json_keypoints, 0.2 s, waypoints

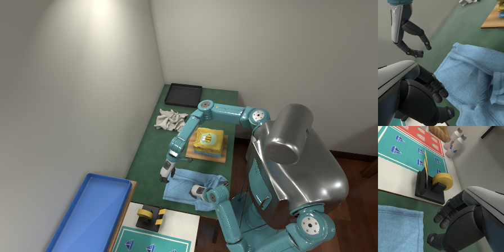R 564 -170 124, -1 0 -100, 82 57 0, 21, tips 15 29 124, 21 65 126, 4 64 126. L 424 -39 112, 0 1 -100, -77 64 0, 19, tips 15 -30 124, 21 -63 125, 4 -64 125. Base. Camera 494 338 1195, -8 -62 -78, -98 19 -5
{"right": {"points": [564.5, -170.2, 243.6, 547.1, -181.5, 123.7, 580.6, -158.1, 123.6], "thumb": [14.9, 28.8, 124.2], "index": [21.1, 64.9, 125.7], "middle": [4.1, 64.4, 125.6]}, "left": {"points": [424.1, -40.0, 232.1, 409.3, -26.6, 112.2, 439.0, -51.3, 112.0], "thumb": [15.0, -30.1, 124.4], "index": [20.7, -63.4, 125.1], "middle": [4.3, -63.9, 125.1]}, "base": [0.0, 0.0, 0.000]}

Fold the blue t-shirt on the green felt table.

{"right": {"points": [563.4, -169.4, 243.7, 546.6, -181.1, 123.7, 580.0, -157.5, 123.7], "thumb": [15.1, 28.7, 124.1], "index": [21.1, 65.4, 125.5], "middle": [4.2, 64.2, 125.5]}, "left": {"points": [423.8, -39.5, 232.1, 409.3, -26.1, 112.2, 438.7, -50.6, 112.0], "thumb": [15.1, -29.4, 124.4], "index": [20.7, -63.5, 125.1], "middle": [4.2, -64.6, 124.9]}, "base": [10.5, -1.8, 0.055]}
